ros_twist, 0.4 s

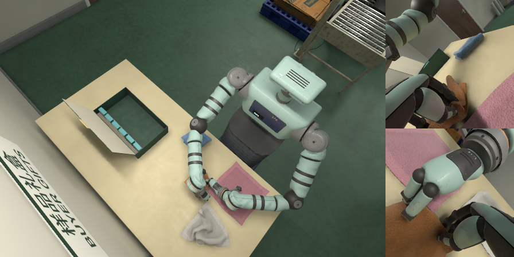R 555 13 28, 1 -26 -97, 0 97 -26, 4, tips 17 31 104, 22 48 105, 4 47 104. L 479 11 29, 0 -26 -96, 0 96 -26, 1, tips 8 -33 103, 19 -45 105, 3 -48 105. Base. Camera 766 26 1257, -34 -23 -91, -69 72 7

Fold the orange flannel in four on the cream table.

right_twist: {linear: {x: 0.001, y: 0.007, z: 0.004}, angular: {x: 0.00, y: 0.00, z: 0.00}}
right_gripper: {position: 0.004}
right_thumb: {thumb_x: -0.009, thumb_y: -0.072, thumb_z: 0.035}
right_index: {index_x: 0.003, index_y: 0.047, index_z: 0.021}
right_middle: {middle_x: -0.003, middle_y: 0.028, middle_z: 0.013}
left_twist: {linear: {x: 0.001, y: 0.007, z: 0.004}, angular: {x: 0.00, y: 0.00, z: 0.00}}
left_gripper: {position: 0.004}
left_thumb: {thumb_x: -0.007, thumb_y: 0.072, thumb_z: 0.033}
left_index: {index_x: 0.005, index_y: -0.049, index_z: 0.021}
left_middle: {middle_x: -0.001, middle_y: -0.025, middle_z: 0.010}
cmd_vel: {linear: {x: 0.000, y: 0.000}, angular: {z: 0.000}}
